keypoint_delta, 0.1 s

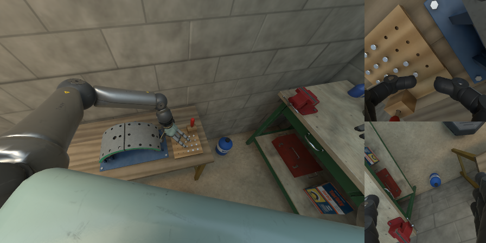R 536 291 142, 0 100 0, -98 0 17, 126, tips 0 -75 145, 23 74 147, 0 74 147, -23 74 147. L -62 743 378, 11 99 -1, -87 10 48, 21, tips 0 20 129, 23 -100 131, 0 -18 131, -23 -102 129. Base. Head 10 56. Camera 1651, 0 83 56, 100 0 0

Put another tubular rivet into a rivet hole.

R501500500500501499500501499 L552541500481499502480505499t500500500i500497497m500500500r500501500 B500500500 E499500
